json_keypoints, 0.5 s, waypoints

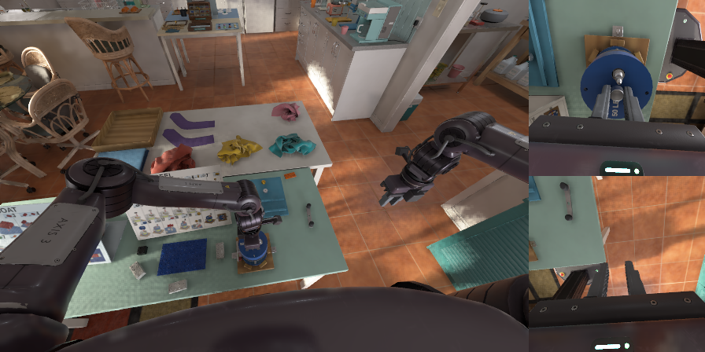R 370 -452 320, 1 1 -100, -3 -100 -1, 24. L 364 -5 149, -2 0 -100, -100 3 2, 19. Base. Camera 130 -14 852, 60 -9 -79, -15 -99 0
{"right": {"points": [369.1, -453.2, 439.7, 370.5, -430.4, 319.9, 369.2, -474.4, 319.6]}, "left": {"points": [366.7, -4.4, 268.8, 344.7, -4.2, 149.3, 383.6, -5.5, 148.4]}, "base": [0.0, 0.0, 0.000]}

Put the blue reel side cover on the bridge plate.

{"right": {"points": [369.1, -453.4, 439.6, 370.5, -430.7, 319.8, 369.2, -474.7, 319.5]}, "left": {"points": [366.7, -4.3, 260.9, 348.6, -4.2, 141.2, 379.3, -5.1, 140.6]}, "base": [0.0, 0.1, 0.000]}
